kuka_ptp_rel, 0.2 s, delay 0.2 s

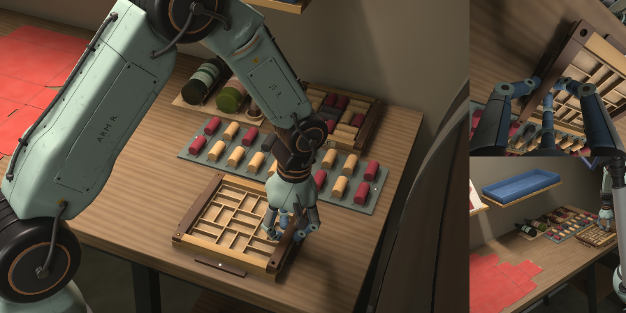R joints 42 31 112 13 31 -133, 338 -304 37, 4 1 -100, 17 99 2, 20, tips 0 -21 146, 14 8 145, -14 8 145. Torso joints 292. Base. Camera -543 -395 915, 76 17 -62, 24 -97 3

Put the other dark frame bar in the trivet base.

PTP_REL {A1 -0.37, A2 0.71, A3 -0.91, A4 -1.11, A5 0.82, A6 1.35}
GRIP(4.6)
SET_thumb({thumb_x 0.0, thumb_y -3.5, thumb_z 1.0})
SET_index({index_x -1.9, index_y 3.5, index_z -0.5})
SET_middle({middle_x 1.8, middle_y 3.5, middle_z -0.3})
